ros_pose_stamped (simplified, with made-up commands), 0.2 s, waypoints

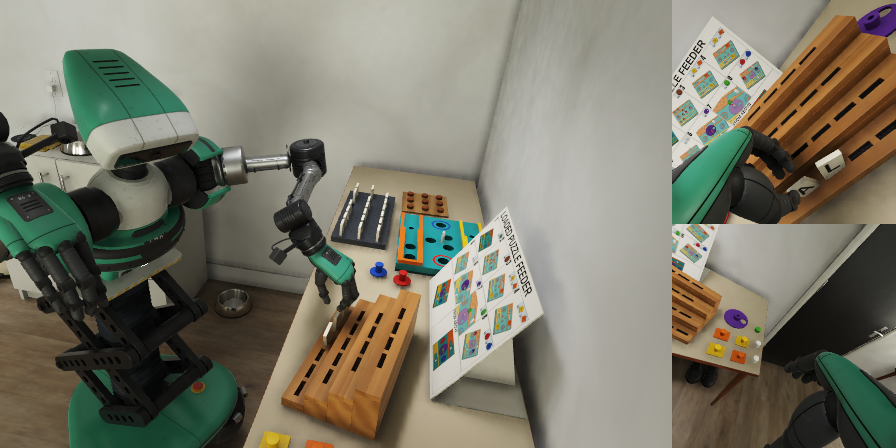R 438 -349 366, 0 0 -100, 100 0 0, 96, tips 15 -12 123, 21 106 124, 4 106 125, -13 107 122, -28 104 102. L 588 118 104, -1 13 -99, -99 -13 0, 19, tips 15 -29 125, 24 -64 125, 6 -64 125, -10 -42 60, -22 -40 55. Base. Camera 972 -601 755, -42 77 -48, 86 51 7
right_pose: {position: {x: 0.4376, y: -0.3487, z: 0.3661}, orientation: {x: -0.707, y: -0.707, z: 0.000, w: 0.002}}
right_gripper: {position: 0.0960}
right_thumb: {thumb_x: 0.0149, thumb_y: -0.0120, thumb_z: 0.1231}
right_index: {index_x: 0.0211, index_y: 0.1056, index_z: 0.1242}
right_middle: {middle_x: 0.0039, middle_y: 0.1063, middle_z: 0.1253}
right_ring: {ring_x: -0.0126, ring_y: 0.1067, ring_z: 0.1216}
right_little: {little_x: -0.0282, little_y: 0.1044, little_z: 0.1022}
left_pose: {position: {x: 0.5881, y: 0.1184, z: 0.1037}, orientation: {x: -0.751, y: 0.657, z: 0.049, w: 0.045}}
left_gripper: {position: 0.0195}
left_thumb: {thumb_x: 0.0153, thumb_y: -0.0295, thumb_z: 0.1245}
left_index: {index_x: 0.0243, index_y: -0.0637, index_z: 0.1252}
left_middle: {middle_x: 0.0063, middle_y: -0.0642, middle_z: 0.1251}
left_ring: {ring_x: -0.0099, ring_y: -0.0422, ring_z: 0.0605}
left_little: {little_x: -0.0219, little_y: -0.0399, little_z: 0.0547}
base: {forward: 0.0000, left: 0.0000, turn_left: 0.000}

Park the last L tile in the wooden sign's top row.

right_pose: {position: {x: 0.4376, y: -0.3480, z: 0.3661}, orientation: {x: -0.707, y: -0.707, z: 0.001, w: 0.001}}
left_pose: {position: {x: 0.5683, y: 0.1709, z: 0.1081}, orientation: {x: -0.757, y: 0.650, z: 0.049, w: 0.044}}
left_gripper: {position: 0.0196}
left_thumb: {thumb_x: 0.0154, thumb_y: -0.0293, thumb_z: 0.1246}
left_index: {index_x: 0.0233, index_y: -0.0645, index_z: 0.1252}
left_middle: {middle_x: 0.0063, middle_y: -0.0648, middle_z: 0.1253}
left_ring: {ring_x: -0.0100, ring_y: -0.0393, ring_z: 0.0638}
left_little: {little_x: -0.0208, little_y: -0.0393, little_z: 0.0588}
base: {forward: 0.0000, left: -0.0002, turn_left: 0.000}
